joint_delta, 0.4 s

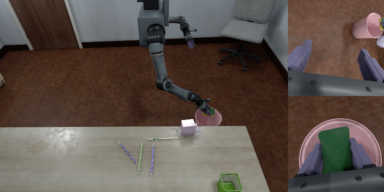R joints 8 23 -47 59 14 -20 -133, 499 -255 331, 69 -2 -72, -3 -100 0, 54. L joints -32 45 23 120 -64 -14 -106, 349 349 611, 44 -43 -79, -27 -90 33, 94. Torso joints 194. Base. Camera 178 -1548 1768, -14 70 -70, 99 12 -7

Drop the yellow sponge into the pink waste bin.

R534448483365494574507499
